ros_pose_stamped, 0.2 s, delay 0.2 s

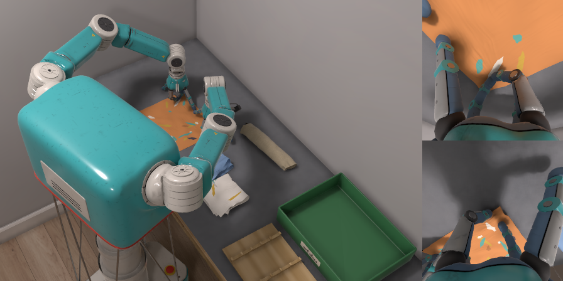R 517 38 13, 0 1 -100, -100 7 1, 20, tips 0 -10 124, 96 0 108, 0 23 123, -93 0 111. L 543 241 9, 0 -1 -100, -100 -1 0, 0, tips 0 6 118, 85 0 118, 0 -1 116, -82 0 119. Base. Camera -490 -829 1484, 49 43 -76, 67 -74 2
right_pose: {position: {x: 0.5169, y: 0.0384, z: 0.0127}, orientation: {x: -0.682, y: 0.731, z: 0.007, w: 0.003}}
right_gripper: {position: 0.0197}
right_thumb: {thumb_x: 0.0000, thumb_y: -0.0102, thumb_z: 0.1235}
right_index: {index_x: 0.0961, index_y: 0.0000, index_z: 0.1084}
right_middle: {middle_x: 0.0000, middle_y: 0.0230, middle_z: 0.1228}
right_ring: {ring_x: -0.0934, ring_y: 0.0000, ring_z: 0.1111}
left_pose: {position: {x: 0.5426, y: 0.2409, z: 0.0088}, orientation: {x: 0.710, y: -0.705, z: 0.004, w: 0.002}}
left_gripper: {position: 0.0000}
left_thumb: {thumb_x: 0.0000, thumb_y: 0.0061, thumb_z: 0.1183}
left_index: {index_x: 0.0848, index_y: 0.0000, index_z: 0.1177}
left_middle: {middle_x: 0.0000, middle_y: -0.0015, middle_z: 0.1157}
left_ring: {ring_x: -0.0824, ring_y: 0.0000, ring_z: 0.1191}
base: {forward: 0.0000, left: 0.0000, turn_left: 0.000}

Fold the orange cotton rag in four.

right_pose: {position: {x: 0.5150, y: 0.0384, z: 0.0080}, orientation: {x: -0.682, y: 0.732, z: 0.009, w: 0.001}}
right_gripper: {position: 0.0127}
right_thumb: {thumb_x: 0.0000, thumb_y: -0.0017, thumb_z: 0.1233}
right_index: {index_x: 0.0957, index_y: 0.0000, index_z: 0.1086}
right_middle: {middle_x: 0.0000, middle_y: 0.0240, middle_z: 0.1228}
right_ring: {ring_x: -0.0960, ring_y: 0.0000, ring_z: 0.1089}
left_pose: {position: {x: 0.5430, y: 0.2405, z: 0.0085}, orientation: {x: 0.710, y: -0.705, z: 0.004, w: 0.002}}
left_thumb: {thumb_x: 0.0000, thumb_y: 0.0042, thumb_z: 0.1235}
left_index: {index_x: 0.0964, index_y: 0.0000, index_z: 0.1079}
left_middle: {middle_x: 0.0000, middle_y: -0.0076, middle_z: 0.1230}
left_ring: {ring_x: -0.0960, ring_y: 0.0000, ring_z: 0.1080}
